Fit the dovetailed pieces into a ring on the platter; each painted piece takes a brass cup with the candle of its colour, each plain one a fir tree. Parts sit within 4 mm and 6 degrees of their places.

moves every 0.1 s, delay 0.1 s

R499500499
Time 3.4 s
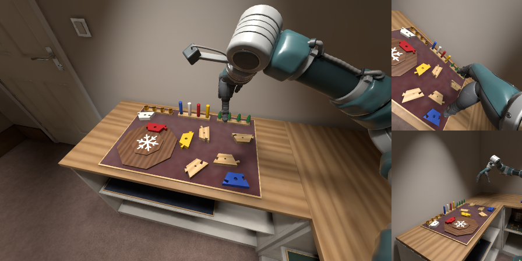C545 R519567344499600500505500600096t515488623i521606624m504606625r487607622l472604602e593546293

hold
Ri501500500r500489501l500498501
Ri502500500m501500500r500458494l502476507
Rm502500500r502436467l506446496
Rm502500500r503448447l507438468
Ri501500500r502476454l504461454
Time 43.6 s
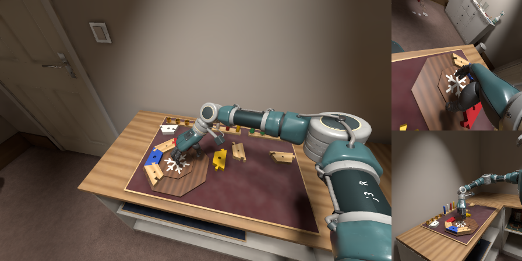C545 R493632345500600502405501469074t515502625i524592626m507591626r490541566l478540559e576564305

R559499519500512500500e532500480
R560499519500512499500e527501482
R559499518500511499500e523501483
R558500518500511500500e519501485
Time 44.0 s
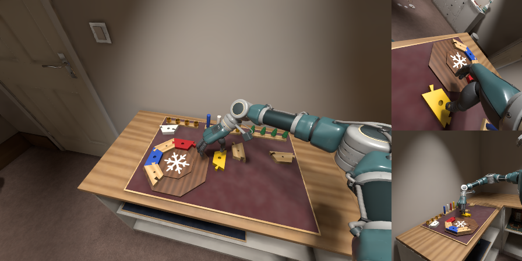C545 R515632352500600502401500484074t515502625i524592626m507591626r490540566l479539560e590564296

R553502517500511500500
R546505515500509500500
R535510511500507499500
R524512507500505499500
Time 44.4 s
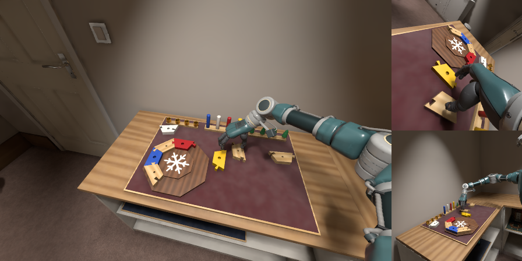C545 R541633361499600501400499501074t515502625i524592626m507591626r490540566l479539560e596565291

R513511503
R505508501
R500504500
R499501499
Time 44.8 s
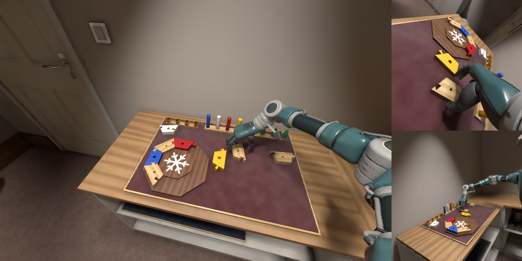C545 R549638363500600501400500505074t515502625i524592626m507591626r490540566l479539560e597568290

R499500499
hold
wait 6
R498504498500501500500t500503500i500496500m500495500
R498509498
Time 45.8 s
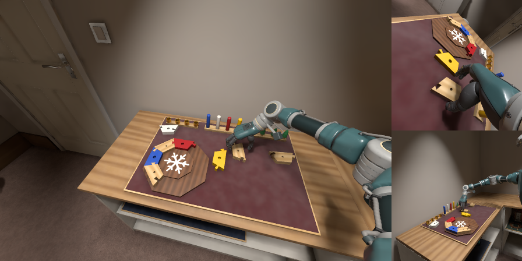C545 R549639363500600501400500505074t515502625i524592626m507591626r490540566l479539560e597568290

R499512498t500503500i500496500e497504502
R499512499t500503500i500495500m500495500
R499509499t500503500m500495500
R499506499t500503500i500495500m500495500
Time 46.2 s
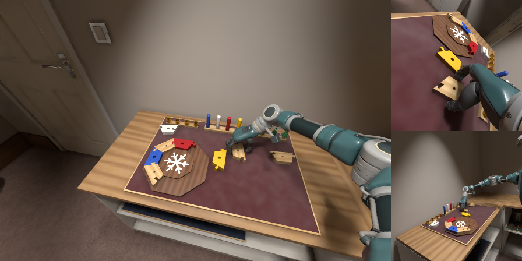C545 R548643363500600501400500506066t515505625i524587626m507586626r490540566l479539560e596569290

Rt500503500i500495500m500494500
R499500499t500504500i500495500m500494500
Ri500495500m500494500
Rt500504500i500495500m500500499
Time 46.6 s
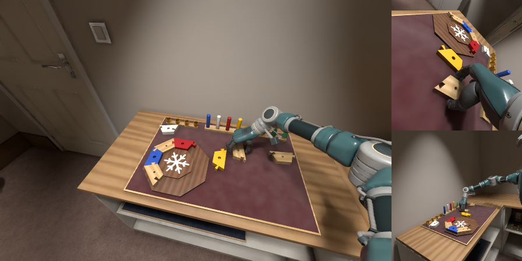C545 R548645363500600501400500506056t515509625i524580626m507579626r490540566l479539560e596570291

Rt500504500i500495500
Rt500499500i500495500
Rt500511499i499494499m500493499r500501499l500500499
Rt502525496i499488498m499486497r500500497l500500497
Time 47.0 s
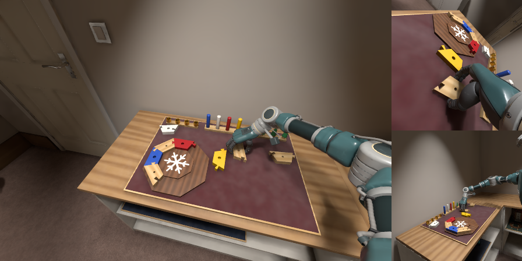C545 R548645363500600501400500506052t515511625i524577626m507579625r490540566l479539560e596570291

Rt503537491i498484496m499482495l501500497
Rt503535492r500500497
R499498499t503536491i498481496m500482495r500500497l501501497
R498493498500501500500r500500497
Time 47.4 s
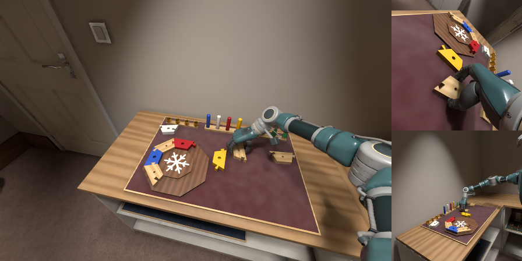C545 R548645363500600501400500506048t515513624i523576625m506576625r490540563l479539557e596570291

R495486496500502500500r500500497
R486474491500506500500r500500497l500500498
R476466484500511500500
R463468477500517500500r500501498l500500498e516474486
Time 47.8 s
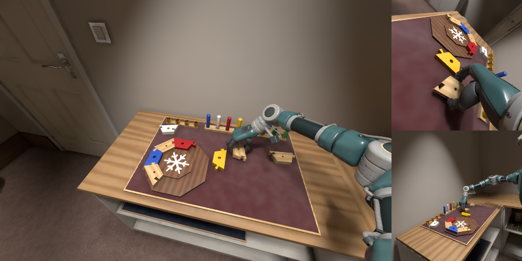C545 R546639361500600501401500510048t515513625i524575626m507576625r490540560l479540554e598567288

R455476472500520500500e512471490
R452486470500521500500
R454494471500521501500r499501499l500501499e496471503
R458498474500519501500e487467510
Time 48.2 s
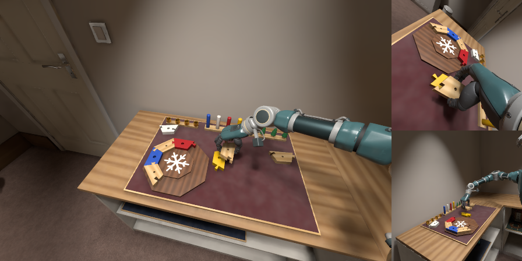C545 R529629351501600501407500536048t515513625i524575626m507576625r491541558l479540552e603556285

R462498477499517500500e486473511
R465499478499516500500r500501499l500501499e489494510
R463500476500518500500e494517509
R458500473500520500500e491529513
